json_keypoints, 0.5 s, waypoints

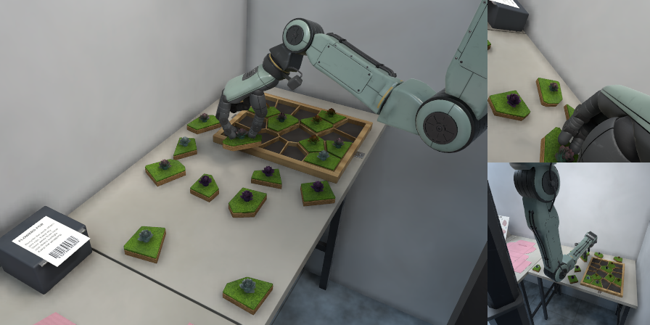R 490 252 97, 1 0 -100, 50 87 0, 26, tips 20 33 149, 31 78 150, 8 78 150, -13 50 71. Base. Camera -337 622 671, 73 -33 -59, -40 -92 2
{"arm": {"points": [489.5, 252.3, 216.8, 478.8, 232.1, 96.8, 501.8, 272.3, 96.9], "thumb": [19.6, 33.0, 148.9], "index": [30.7, 78.4, 149.6], "middle": [8.3, 78.4, 150.5], "ring": [-13.2, 50.5, 71.2]}, "base": [0.0, 0.0, 0.000]}

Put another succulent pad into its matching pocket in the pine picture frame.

{"arm": {"points": [485.1, 124.1, 219.3, 475.0, 113.2, 99.3, 495.6, 135.6, 99.4], "thumb": [19.6, 40.0, 146.9], "index": [30.7, 76.4, 149.6], "middle": [7.5, 73.7, 148.4], "ring": [-13.2, 50.5, 69.2]}}
